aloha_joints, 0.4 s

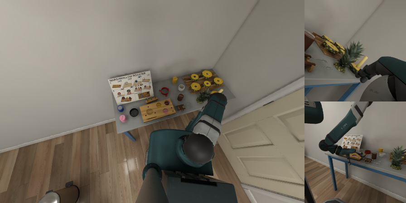R joints 32 97 133 -115 3, 309 -136 958, 42 -22 -88, 72 -50 47, 96, tips 15 -12 123, 21 106 124, 4 106 125. Torso joints 938. Base. Camera 5 180 1871, 48 5 -87, 10 -100 0
[0.560, 1.690, 2.322, -2.010, 0.055, 1.00, 0.015, -0.012, 0.123, 0.021, 0.106, 0.124, 0.004, 0.106, 0.125, 0.938, 0.000, 0.000, 0.000]

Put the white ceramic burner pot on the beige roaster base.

[0.562, 1.689, 2.322, -2.008, 0.054, 1.00, 0.015, -0.012, 0.123, 0.021, 0.106, 0.124, 0.004, 0.106, 0.125, 0.938, 0.000, 0.000, 0.044]
